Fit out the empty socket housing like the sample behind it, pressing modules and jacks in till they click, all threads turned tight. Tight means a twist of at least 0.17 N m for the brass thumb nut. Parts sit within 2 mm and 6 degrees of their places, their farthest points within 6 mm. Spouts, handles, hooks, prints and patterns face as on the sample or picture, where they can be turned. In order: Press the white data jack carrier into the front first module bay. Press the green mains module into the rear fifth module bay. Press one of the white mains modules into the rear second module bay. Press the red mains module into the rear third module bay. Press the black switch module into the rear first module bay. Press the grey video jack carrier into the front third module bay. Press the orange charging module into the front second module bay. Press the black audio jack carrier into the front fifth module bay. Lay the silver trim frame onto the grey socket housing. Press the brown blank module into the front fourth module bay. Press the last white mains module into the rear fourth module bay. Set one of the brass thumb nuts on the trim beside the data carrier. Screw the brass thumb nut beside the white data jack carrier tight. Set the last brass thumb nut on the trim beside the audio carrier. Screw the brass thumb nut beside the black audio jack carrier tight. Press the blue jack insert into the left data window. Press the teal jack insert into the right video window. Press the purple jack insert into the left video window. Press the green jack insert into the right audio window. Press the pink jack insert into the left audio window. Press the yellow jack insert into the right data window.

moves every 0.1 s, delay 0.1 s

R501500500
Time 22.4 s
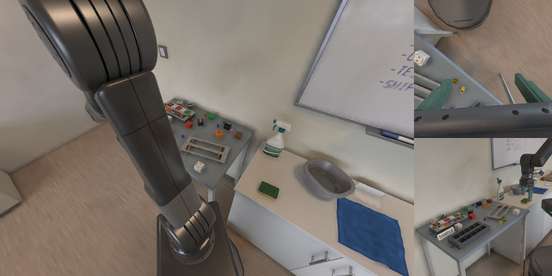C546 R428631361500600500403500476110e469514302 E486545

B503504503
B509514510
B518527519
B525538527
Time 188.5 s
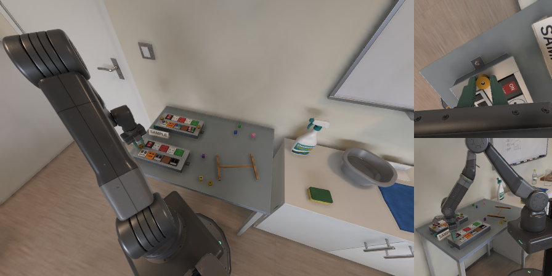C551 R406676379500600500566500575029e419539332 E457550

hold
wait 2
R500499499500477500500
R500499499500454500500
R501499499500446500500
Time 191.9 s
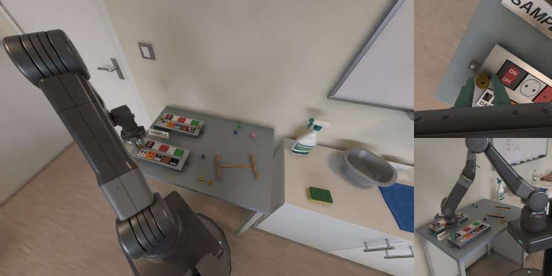C551 R406676379500600500594500535029e419539332 E457550

R500499499500500500489
hold
hold
hold
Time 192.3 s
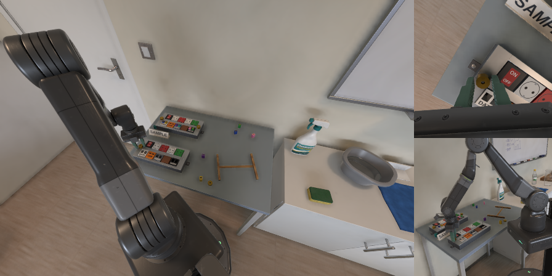C551 R406676379500600500593500537022e419539332 E457550

hold
hold
R501500499500523500500
R501500499500547500500
R501500499500555500500
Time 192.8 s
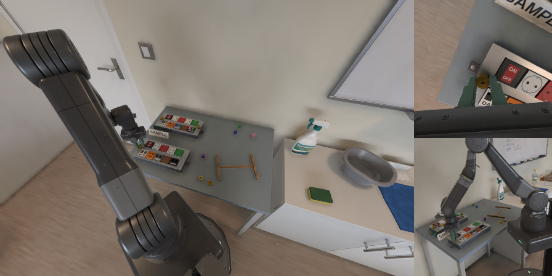C551 R406676379500600500599500514022e419539332 E457550

R501500499500555499500
R501500499500555499500
R501500499500555499500
R501500499500555499500
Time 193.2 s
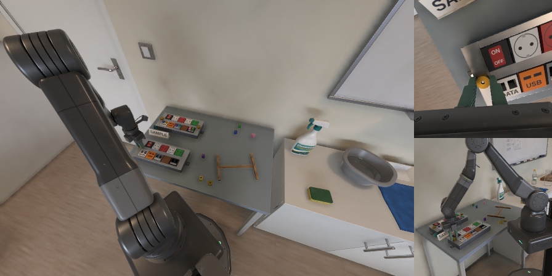C551 R406676379500600500577500436022e419539332 E457550

R501500499500555500500
R501500499500555500500
R501500499500555500500
R501500499500555500500
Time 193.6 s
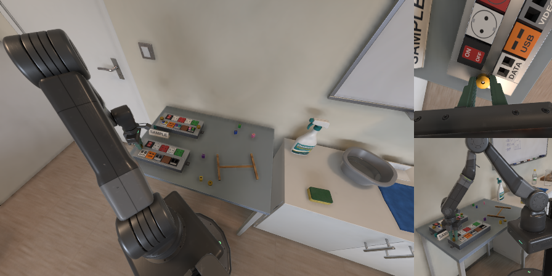C551 R406676379500600500505500400022e419539332 E457550

R501500499500555500500
R501500499499555500500
R501500499499555500500
R501500499500555500500
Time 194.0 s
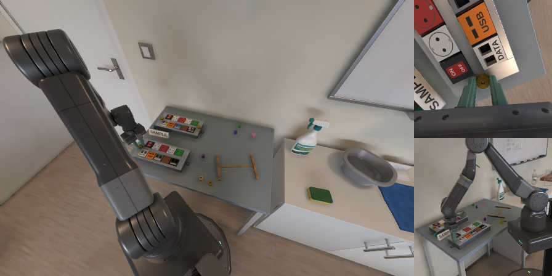C551 R406676379500600500430500429022e419539332 E457550

R501500499500555500500
R501500499500555500500
R501500499500555500500
R501500499500555500500
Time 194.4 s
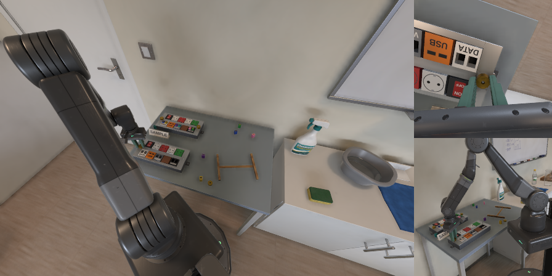C551 R406676379500600500400500503022e419539332 E457550

R501500499500555500500
R501500499500555500500
R501500499500555500500
R500500499500555500500
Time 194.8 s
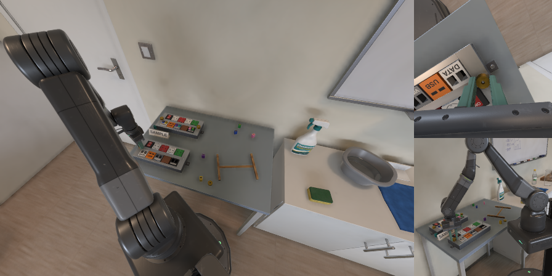C551 R406676379500600500435500576022e419539332 E457550

R500500499500555500500
R500500499500555500500
R500500499500555500500
R500500499500555500500
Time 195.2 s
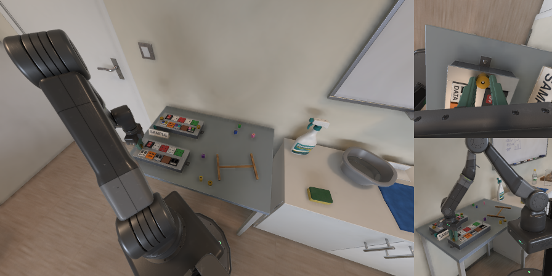C551 R406676379500600500522500598022e419539333 E457550

R501500499500552500510
R501500499500532500508
R501499499500511500500
R500499499500502500500
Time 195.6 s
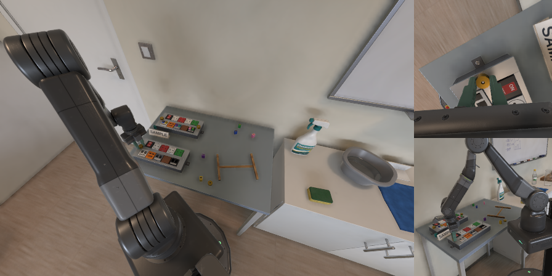C551 R406676379500600500565500576022e419539333 E457550

hold
hold
hold
hold
R501500499500477500500
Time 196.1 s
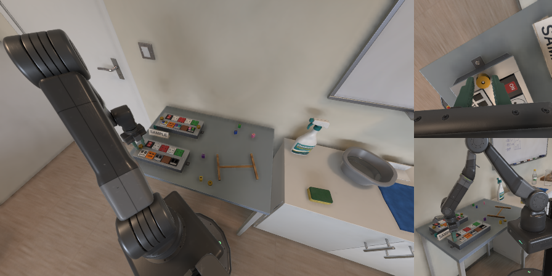C551 R406676379500600500566500575030e419539332 E457550

R501500499500454500500
R500499500500446500500
R500499500500445500500
R500499499500445501500
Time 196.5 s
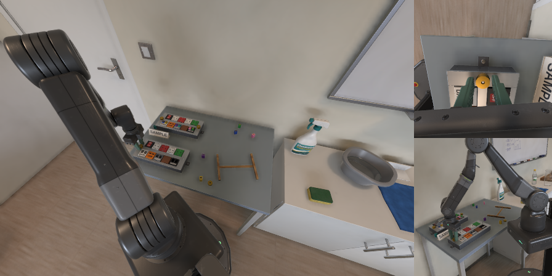C551 R406676379500600500508500600030e419539333 E457550

R501499499500445501500
R501499499500445500500
R500500499500445500500
R500500499500445500500
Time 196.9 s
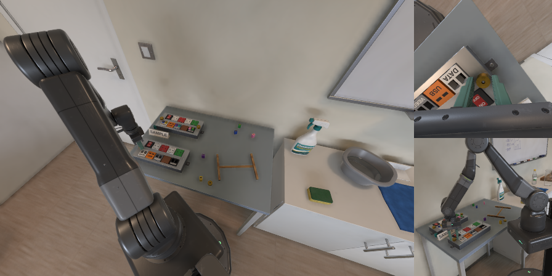C551 R406676379500600500432500573030e419539332 E457550

R500499499500445500500
R500499499500445500500
R500499499500445500500
R501499499500445500500
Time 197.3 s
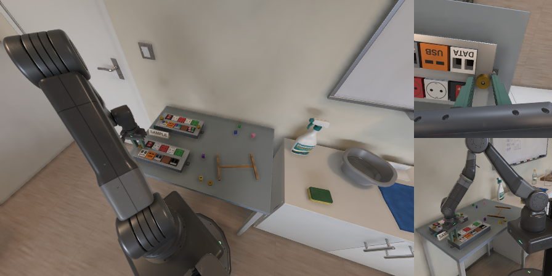C551 R406676379500600500401500489030e419539332 E457550

R501499499500445500500
R501500500500445500500
R500500500500445500500
R500499499500445500500
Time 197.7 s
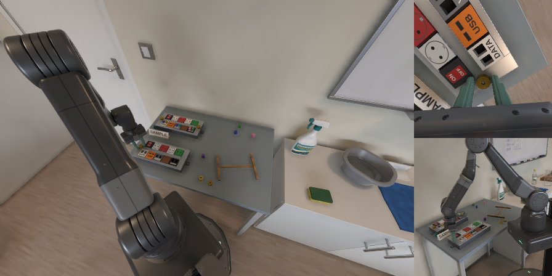C551 R407677379500600500433500426030e419539333 E457550

R500499499500445500500
R500499499500445500500
R500499499500445500500
R501499499500445500500
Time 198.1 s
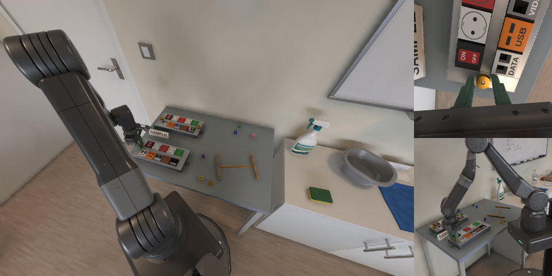C551 R406676379501600500509500400030e419539332 E457550

R501500499500445500500
R500500499500445500500
R500499499500445500500
R501499500500445501500
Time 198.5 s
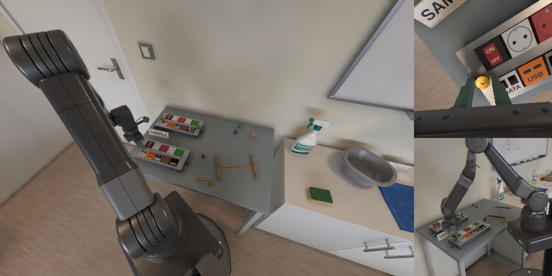C551 R406676379501600500586499448030e419539332 E457550

R501499500500445501500
R500499499500445500500
R500499499500448500500
R500500499500468500500
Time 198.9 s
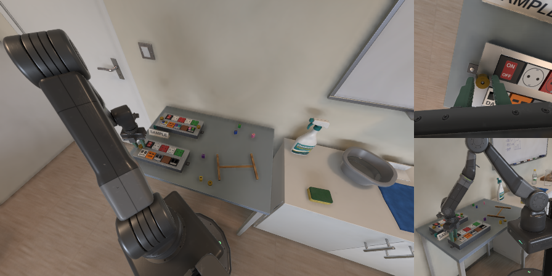C551 R406676379500600500596500526030e419539332 E457550

R500500499500489500500
R500499499
R501499499500500500486
hold
hold
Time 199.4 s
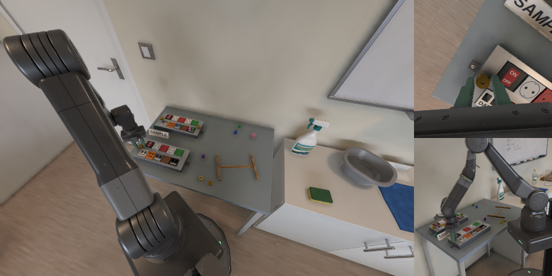C551 R406676379500600500593500536030e419539332 E457550

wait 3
R501499500501500500492
hold
hold
R501499500500523500500
R501499500500546500500
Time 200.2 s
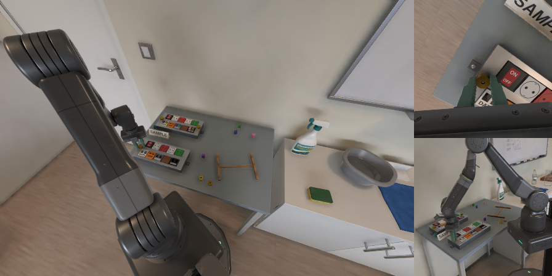C551 R407676379500600500593500536023e419539332 E457550

R501499500500555500500
R501499500500553500500
R501499500500540500500
R501499500500527500500
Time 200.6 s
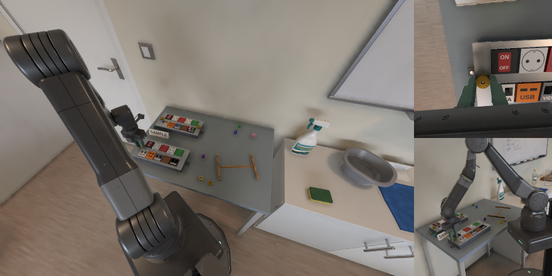C551 R406676379500600500591500458023e419539333 E457550

R501499500500520500500
R501499500500519500500
R501499500500519500500
R501499499500519500500
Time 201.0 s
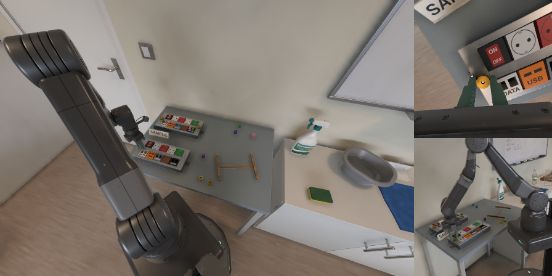C551 R406676379500600500576500435023e419539333 E457550

R501499499500518499500
R501499499500518499500
R501499499500519500500
R501499499500519500500
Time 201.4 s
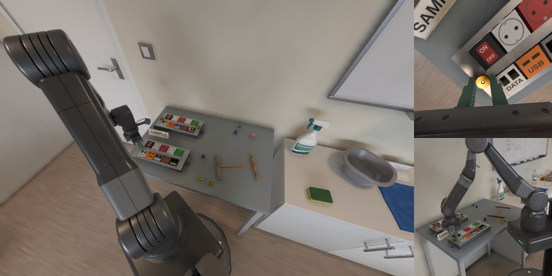C551 R406677379500600500555500417023e419539332 E457550

R501499499500518499500
R501499499500521499500
R501499499500534500500
R501499499500547500500
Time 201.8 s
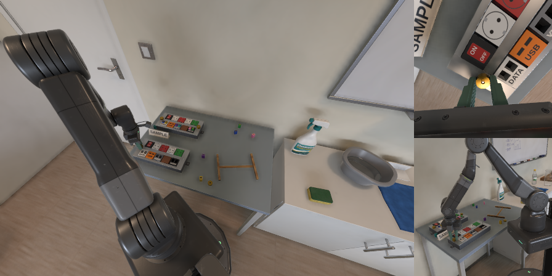C551 R406677379500600500528500404023e419539332 E457550

R501499499500553500500
R501499499500555500500
R501499499500555500500
R501499499500552500500
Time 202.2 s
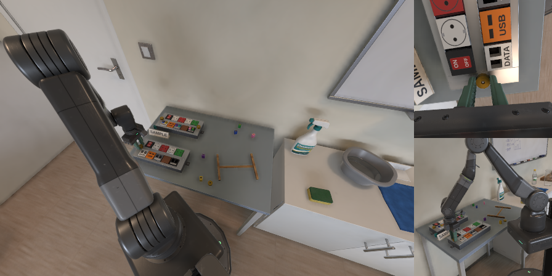C551 R406677379500600500455500411023e419539332 E457550

R501499499500540500500
R501499499500526500500
R501499499500519500500
R501499499500518500500
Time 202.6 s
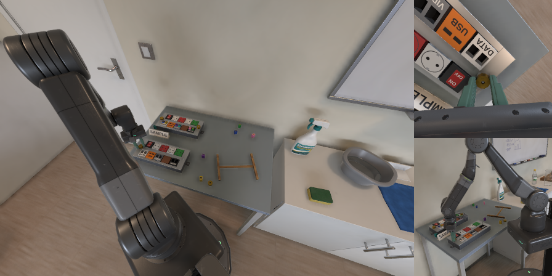C551 R406677379500600500412500453023e419539332 E457550

R501499499500518500500
R501499499500519500500
R500499499500496500500
hold
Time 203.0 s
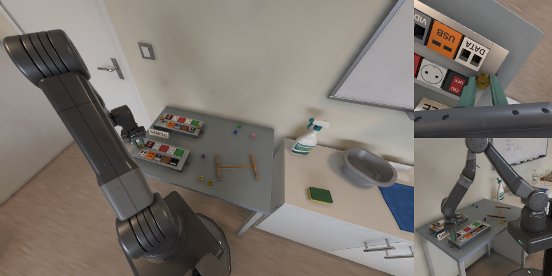C551 R406677379500600500403500477023e419539332 E457550

hold
hold
hold
R500499500500504500500
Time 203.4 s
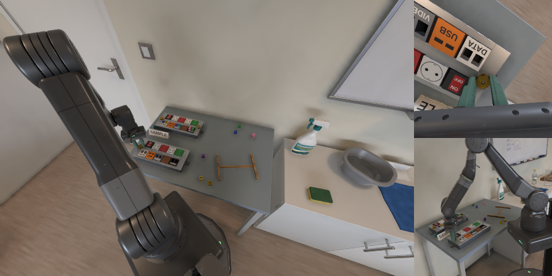C551 R406677379500600500405500468023e419539332 E457550

R500499500500507500500
R500499500500506500500
hold
hold
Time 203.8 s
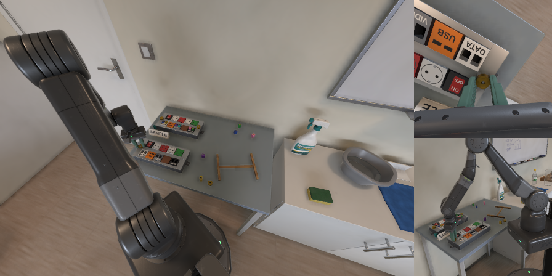C551 R406677379500600500404500473023e419539333 E457550

R500499500501501500510
R500499500501501500508
hold
hold
hold
